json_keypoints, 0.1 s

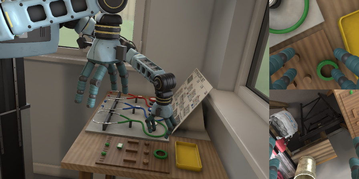R 535 -69 334, 0 0 -100, 0 100 0, 112, tips 19 -66 131, 19 66 131, -19 66 131, -19 -66 131. L 536 312 73, 0 10 -99, 100 4 1, 57, tips 19 37 131, 19 -36 131, -19 -36 131, -19 36 131. Base. Camera 868 -474 522, -49 81 -31, 83 54 9
{"right": {"points": [535.4, -68.3, 454.1, 535.2, -134.5, 334.3, 535.2, -2.8, 334.0], "thumb": [18.6, -65.8, 131.2], "index": [18.6, 65.7, 131.2], "middle": [-18.6, 65.7, 131.2], "ring": [-18.6, -65.7, 131.2]}, "left": {"points": [535.4, 300.2, 192.2, 574.4, 313.7, 73.2, 497.6, 310.9, 72.5], "thumb": [18.8, 36.6, 130.8], "index": [18.6, -36.4, 130.9], "middle": [-18.6, -36.2, 131.1], "ring": [-18.6, 36.0, 131.0]}, "base": [0.0, 0.0, 0.000]}

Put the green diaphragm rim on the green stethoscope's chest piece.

{"right": {"points": [535.1, -68.4, 454.1, 535.0, -134.5, 334.2, 535.0, -2.8, 334.0]}, "left": {"points": [551.1, 285.7, 183.6, 588.8, 300.9, 64.3, 514.2, 282.1, 63.2], "thumb": [18.8, 36.8, 130.9], "index": [18.6, -36.7, 130.9], "ring": [-18.6, 35.7, 131.0]}, "base": [0.0, 0.1, 0.000]}
